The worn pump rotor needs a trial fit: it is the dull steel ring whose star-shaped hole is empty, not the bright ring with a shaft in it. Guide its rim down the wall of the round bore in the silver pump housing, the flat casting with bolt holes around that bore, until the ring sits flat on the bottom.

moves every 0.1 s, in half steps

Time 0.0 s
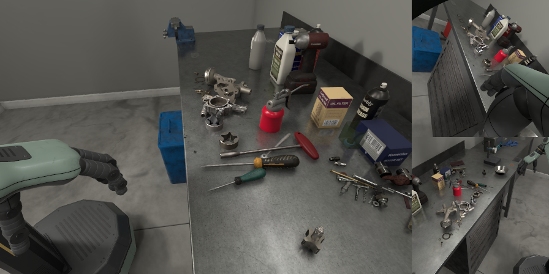C541 R444573295500600500562500579115t519487648i527625649m505626650r484626645e376541330

hold
R508500509500502500500t500503501i500496501m500496500r500496500
R521502526500504500500t500507501i500493501m500493500r500493500
R537506546500508500500t500510501m500490500r500490500
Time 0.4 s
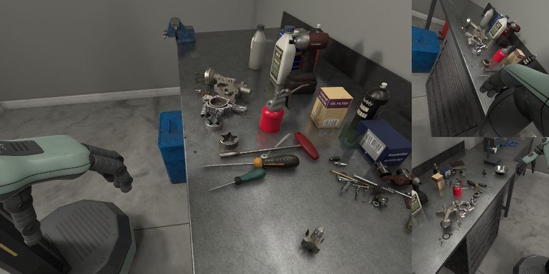C541 R448574299500600500563500577108t520493649i527619650m505620650r484621645e377541332

R552508564500510500500t500506500i500496500m500495500r500495500
R561508575500512500500t500504500i500496500m500495500r500496500
R564508579500514500500t499500500i500501500m500499500r500498500
R564508579501514498500t500509501i500497500m500497500
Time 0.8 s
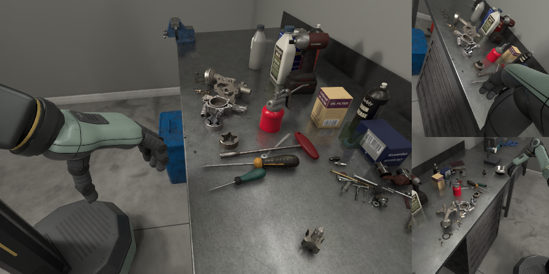C541 R461576316499600500571501571099t519497649i527617650m505615650r484615645e381545341

R564510579501512498500t500501500i500499500m500499500
R566508579501512498500t500503500i500499500m500499500
R566508581501514498500t500497499i500499499
R566510581498514499500i500499500
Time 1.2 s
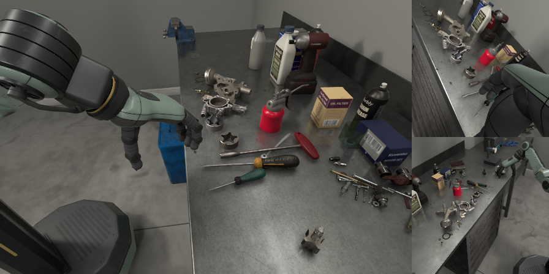C541 R476578333499600500578500563094t519500649i527614650m505614650r484615645e385547351

R566510581498514499500
R566508581501514498500
R564508579501512498500
R564508579501512498500
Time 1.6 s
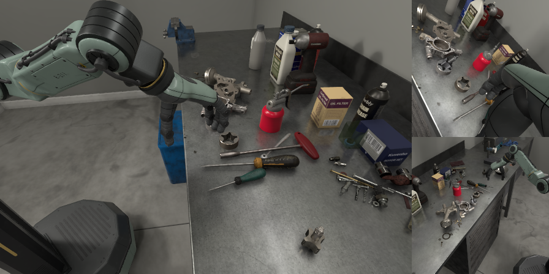C541 R489580349499600500583501556095t519499648i527614650m505614650r484615645e391546360

R566508579501514498500
R566508579499514497500
R566510579499514497500
R563518576501518498500
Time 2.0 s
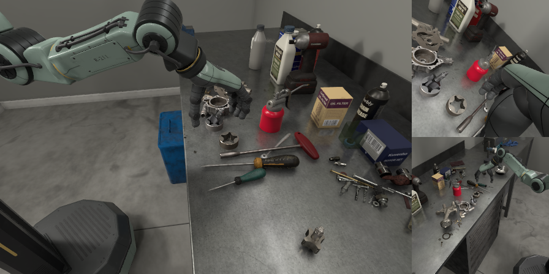C541 R506582369499600500589501545096t519499648i527614650m505614650r484615645e398542369

R561532571501522498500
R548552558499526497500
R532572538499530497500
R516572520501526498500
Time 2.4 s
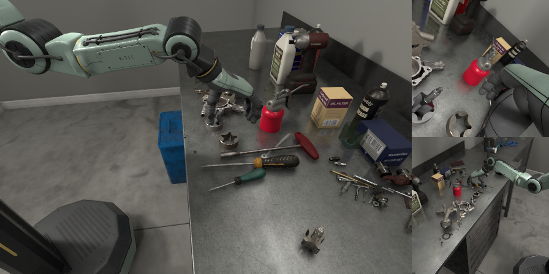C541 R515595380499600500596501526095t519499648i527614650m505614650r484615645e402540377

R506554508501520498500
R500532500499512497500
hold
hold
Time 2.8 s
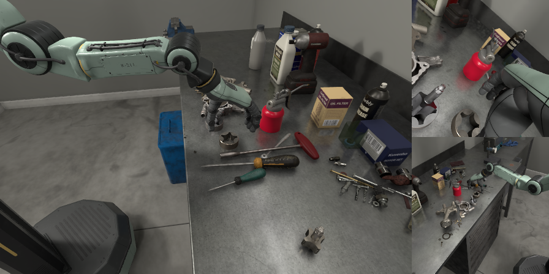C541 R515601380500600500598500519095t519499648i527614650m505614650r484615645e401541379

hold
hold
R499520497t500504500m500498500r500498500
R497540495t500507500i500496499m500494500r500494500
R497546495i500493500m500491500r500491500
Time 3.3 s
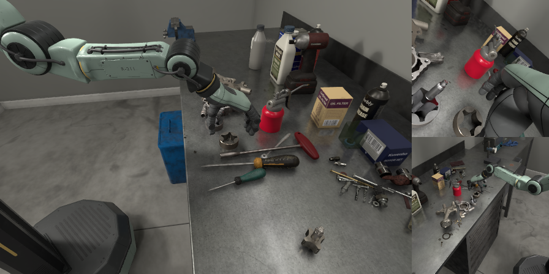C541 R515604380500600500598500519093t519501648i527613650m505613650r484614645e401541379

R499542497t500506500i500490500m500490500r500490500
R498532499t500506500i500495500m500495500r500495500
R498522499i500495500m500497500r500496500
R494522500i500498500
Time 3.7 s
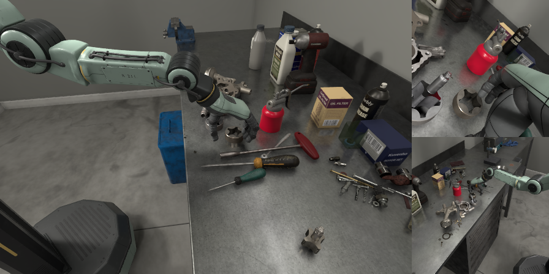C541 R516610380502600500598498519075t519510648i527606650m505603650r484603645e402540378

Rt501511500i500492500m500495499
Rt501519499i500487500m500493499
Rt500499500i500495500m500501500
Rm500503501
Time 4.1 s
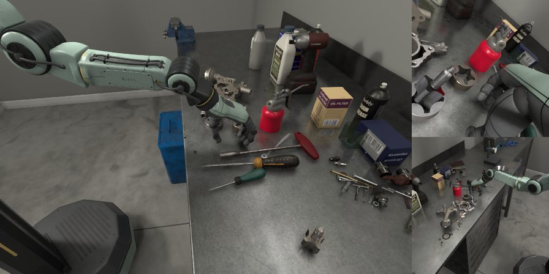C541 R515613380500600500598500519055t520522648i527596650m505598649r484602645e402541378

hold
hold
R498480499t500498500i500501501
R503464503t500495501i500504501m500504500r500504500
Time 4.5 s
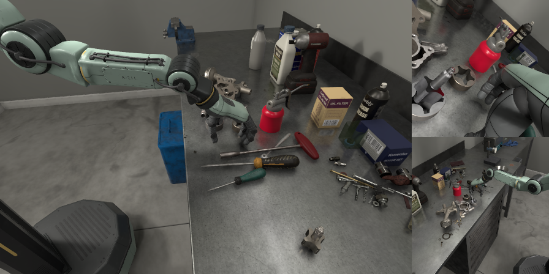C541 R515611380500600500598500519070t519512648i527601650m505601650r484602645e401541378

R513458517t500495500i500505500m500505500
R521460537r500504500
R532474555
R540494564
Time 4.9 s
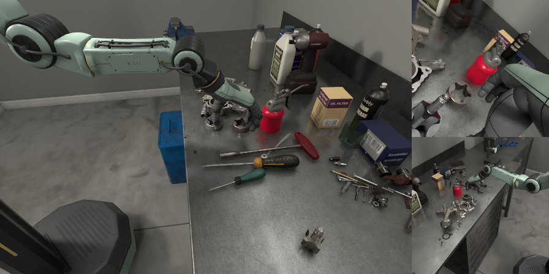C541 R519603387500600500598500519080t519507649i527606650m505606650r484606645e405537382

R539502560
R532504549
R522508535
R511514518
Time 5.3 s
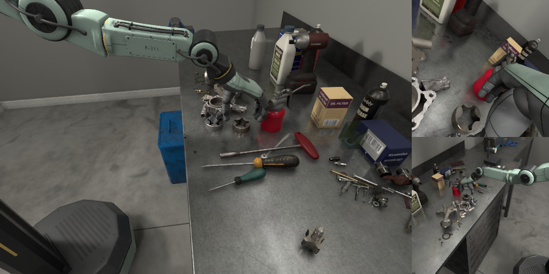C541 R527604398499600500598501519079t519507648i527606650m505605650r484606645e415523387

R504520506
R499522502e525452502
R499514502e513470500
Re504488499
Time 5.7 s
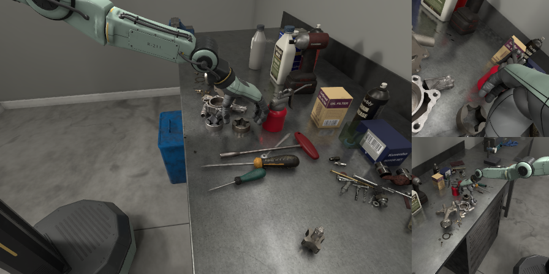C541 R527609399500600500598500519080t519507648i527606650m505605650r484606645e420514388

R500498500
hold
hold
hold
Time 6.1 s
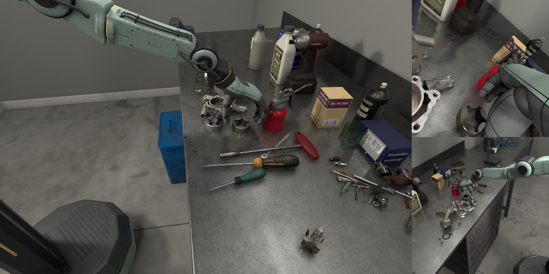C541 R527608399500600500598500519080t519507648i527606650m505606650r484606645e421514388

Re490514499
R498500499
Re487520500
Re490512499
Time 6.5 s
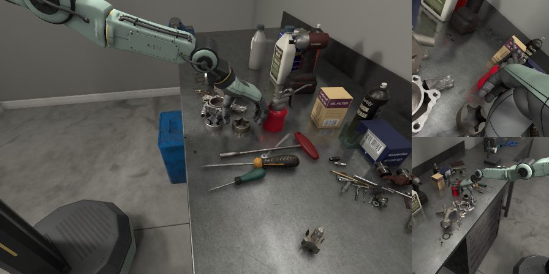C541 R527608399500600500598500519080t519507648i527606650m505606650r484606645e419517387

hold
hold
Rt500503500i500497500m500498500r500498500
Rt500507500i500494500m500495500r500495500
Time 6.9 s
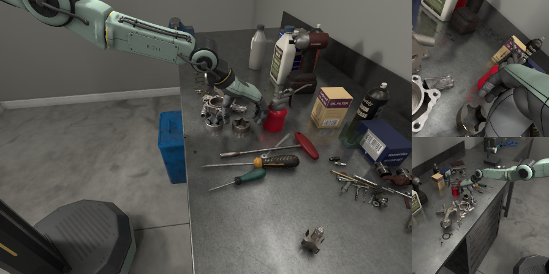C541 R527609399500600500598500519080t519507648i527606650m505606650r484606645e419518387

Rt500510500i500491500m500492500r500492500
Rt500511500i500490500m500490500r500490500
Rt500511500i500489500m500489500r500489500
Rt500509500i500490500m500489500r500489500
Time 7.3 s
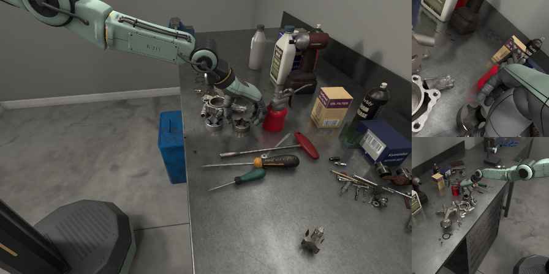C541 R527608399500600500598500519055t519520649i527593650m505594650r484595645e419518387

Rt500507499i500495500m500498499r500494500
Rt500497500i500500501m500499500r500499500
Rt500499500i500499500m500498500r500499500
Rt500502500i500498500m500499500
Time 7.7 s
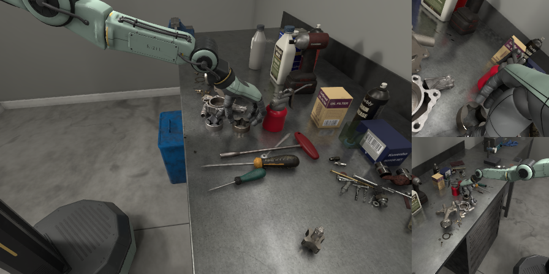C541 R527608399500600500598500519047t519523648i527589650m505589650r484589646e419518387

Rt501519497i500489498m500495499
Rt500500501i500499500m500499500r500499500
Rt500501500i500499500m500499500
Rt499492502i500505501
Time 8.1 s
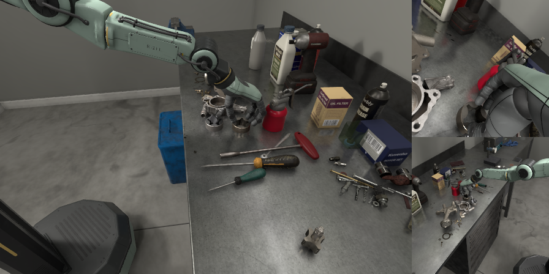C541 R527608399500600500598500519037t520529648i527584650m505587650r484587645e419518387

Rt500497500
Ri500502500
Rt500499500
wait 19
Rt500496500i500504500m500504500r500504500
R500498500500498500500t500493500i500507500m500507500r500507500
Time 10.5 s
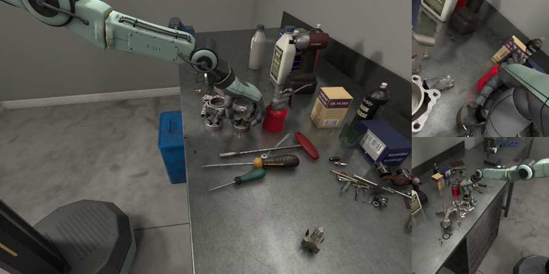C541 R527608399500600500598500519043t519525649i527588650m505588650r484588645e419518387

R500496500500496500500t500490500i500510500m500510500r500510500
R500496500500496500500t500489500i500510500m500510500r500510500
R497496501500496500500i500508500m500508500r500508500
R498496499500496500500i500504500m500504500e499500497
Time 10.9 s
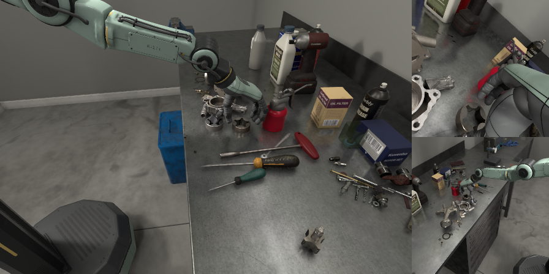C541 R527608399500600500598500522065t519514649i527599650m505599650r484599646e418518387

R500498500500496500500e505488497
R502496501e504492499
hold
hold
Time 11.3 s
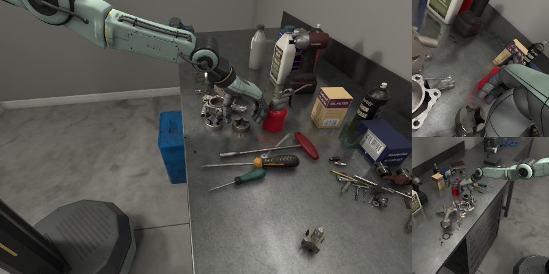C541 R527607399500600500597500524070t519512649i527601650m505601650r484602646e419517387

R498504499e500504500
R498514499e500516500
R500526500e500528500
R502526501e500528500
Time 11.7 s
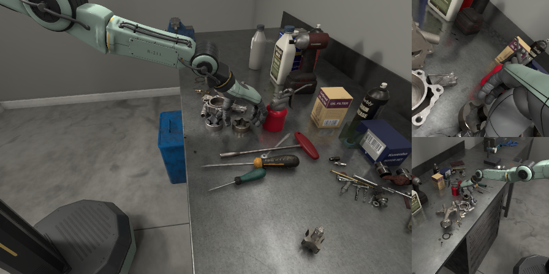C541 R526611399500600500597500524070t519512649i527601650m505601650r484602646e419520387

R502514501e500514500
Re500502500
hold
hold
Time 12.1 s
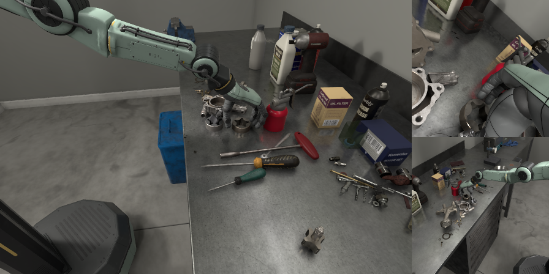C541 R527612399500600500597500524070t519512649i527601650m505601650r484602646e419522387

hold
Rt500502500i500499500m500499500r500499500
Rt500505500i500495500m500496500r500496500
Rt500508500i500492500m500492500r500492500
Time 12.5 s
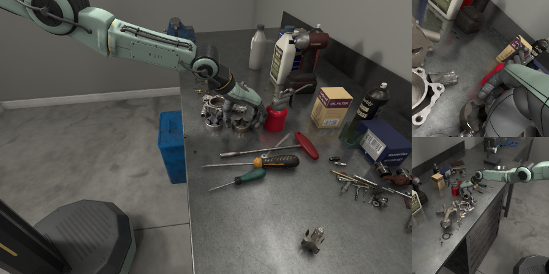C541 R527612399500600500597500524067t519514649i527599650m505600650r484601646e419522387

Rt500510500i500490500m500490500r500490500
Rt500504500i500498500m500494500r500493500
Rt501510499i500495500m500500499r500497500
Rt502526495i500486498m500496499
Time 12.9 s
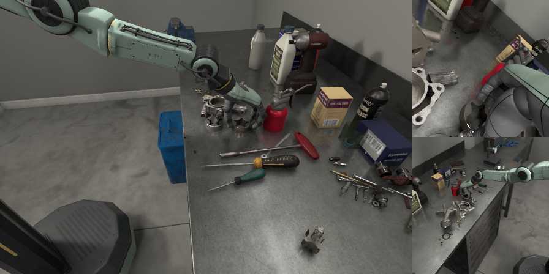C541 R527612399500600500597500524056t519519649i527594650m505594649r484591646e419522387

Rt504541489i499477496m500491498
Rt503538489i499477495
Rt504540488i499473494m500485497r500498500
Rm501485497r500496500
Ri499472494
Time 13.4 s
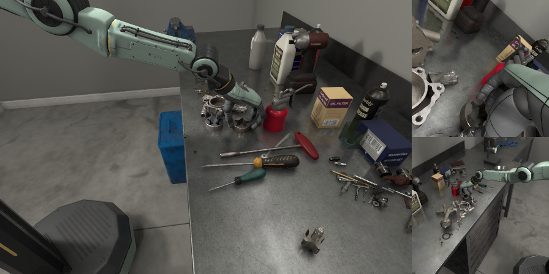C541 R527612399500600500597500524053t519522648i527594650m505594650r484589646e419522387

hold
R499498502
R499488502
R500474500t504538489i500473495m501486497
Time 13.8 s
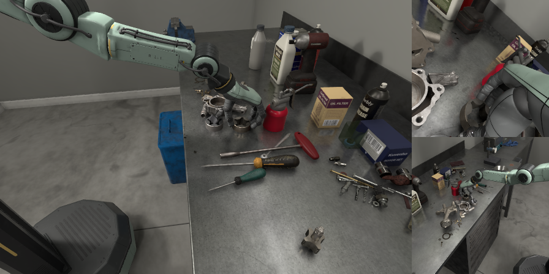C541 R527611399500600500597500524053t519522649i527595650m505594650r484587646e417525387

R500464500
R500446500
R497430501t503536490i498475495
R496424507t503535491m500487497
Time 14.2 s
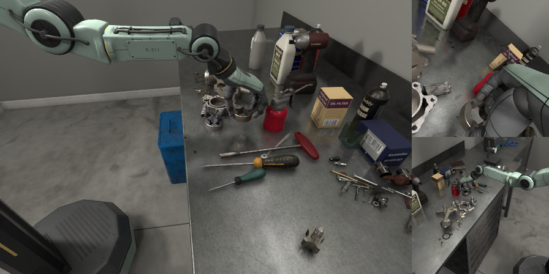C541 R526601399500600500597500524053t519522649i528594650m505594650r484587646e413532387

R486430523t503534491i499476495
R475436536
R462456557500504500500
R451478576
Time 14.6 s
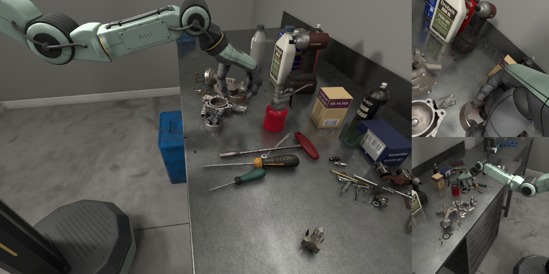C541 R520588409501600500598499522053t519522649i528594650m505594650r484587646e407540391

R447496583499504502500
R450502580499504502500
R459504564500504500500
R473502544
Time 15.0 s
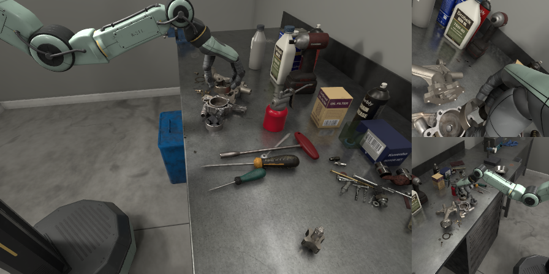C541 R510588424501600499598499519053t519522649i528594650m505594650r484587646e399548399

R487500521
R496498507501500503500
hold
hold
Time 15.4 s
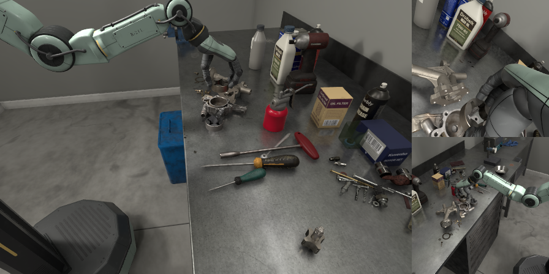C541 R509588426500600500598500519053t519522649i528594650m505594650r484587646e398549400

R499512502499500510500
R500528506496500520500
R503538509496500524500
R502542507496500524500
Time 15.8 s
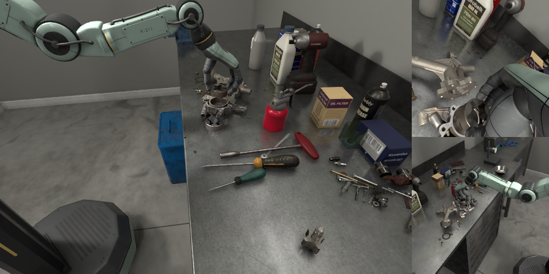C541 R509596427485599497597516519053t519522649i528594650m505594650r484587646e404542401

R499536502497500516500
R497524501498500506500
R499514502
R502510501
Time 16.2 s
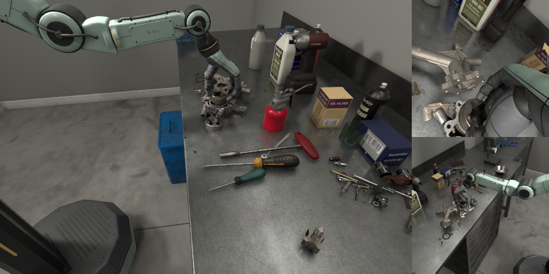C541 R508601428479598496596521518053t519522649i528594650m505594650r484587646e408537403

R504506499
R506502500501500498500
R504498501501500496500
R500498500501500492500
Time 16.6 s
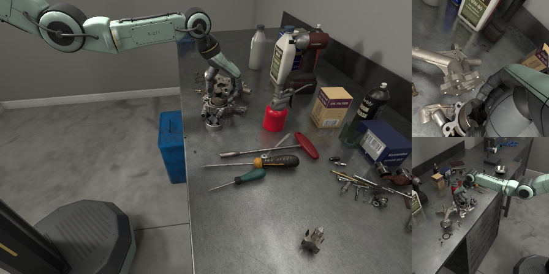C541 R510602428481598496596519519053t519522649i528594650m505594650r484587646e408537403

R498502499502500488500
R496504501502500488500
R494504500503500486500
R494504498503500484500
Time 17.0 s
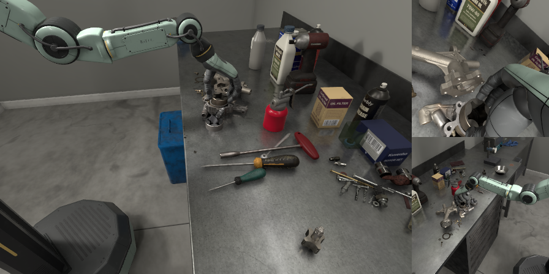C541 R509603428490599498598510519053t519522649i528594650m505594650r484587646e402544401

R492506497503500486500
R494504498502500488500
R494506500503500492500
R496506501501500496500
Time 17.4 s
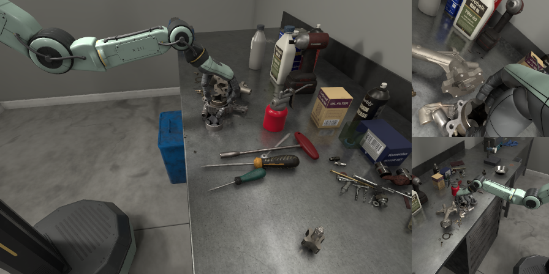C541 R508605428499600500598501519053t519522649i528594650m505594650r484587646e396550400

Rt504533492i498476495m501487497
hold
R500500500500500500500
hold
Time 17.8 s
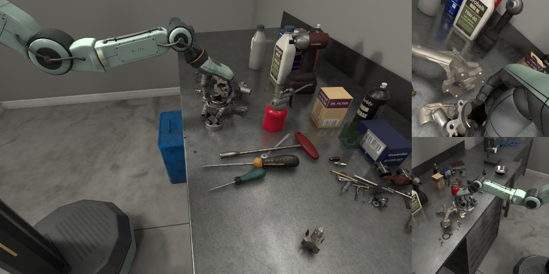C541 R508605428500600500598500519053t520521649i527594650m505593650r484587646e395551400

Rt502526494i499482497m501491498
R500502500t500509499i500494500m500497500
Rt499500500i500501500m500501500
Rt500499500r500501500
Ri500501500m500501500r500502500
R498500499i500501500m500501500
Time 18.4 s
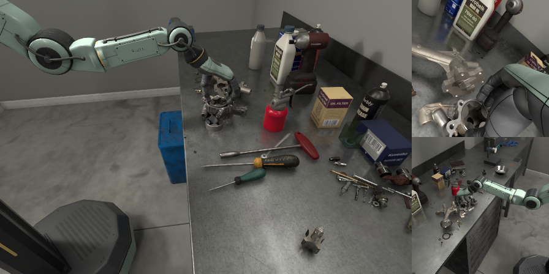C541 R508605428500600500598500519056t520519649i527595650m505594650r484588646e395551400

R498496499t500497500i500504500m500504500r500504500
R500484500t500493500i500507500m500507500r500508500
R500468500t500490500i500509500m500509500r500513500
R500440500t500491500i500509500m500509500r500513500
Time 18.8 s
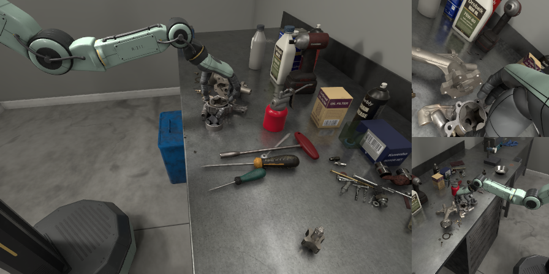C541 R508602427500600500598500519070t520513649i528603650m505601650r484597646e395551400

R500416500i500504500m500505500
R500408500m500501500
R500416500i500498500
R502438501
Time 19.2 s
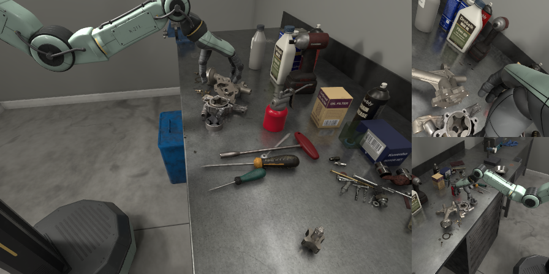C541 R508583427500600500598500519079t520507649i528606650m505606650r484605646e398549401

R502460501
R500482500
hold
hold
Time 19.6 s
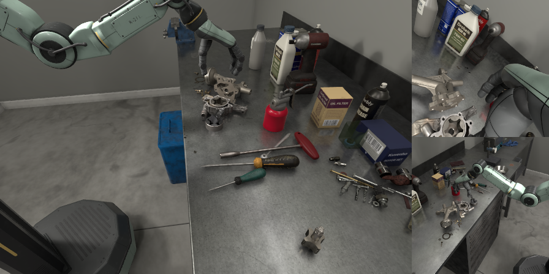C541 R508578427500600500598500519079t519507649i528605650m505605650r484605646e399547401

hold
hold
hold
hold
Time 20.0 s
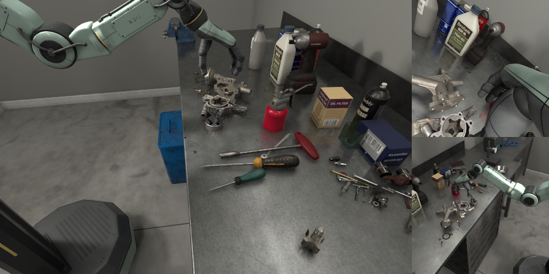C541 R508578427500600500598500519079t519507649i528605650m505605650r484605646e399547401

hold
hold
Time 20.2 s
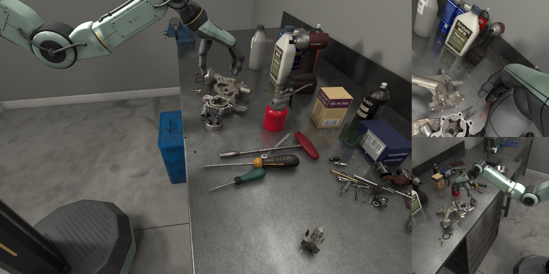C541 R508578427500600500598500519079t519507649i528605650m505605650r484605646e399547401

hold
hold
hold
hold
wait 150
done
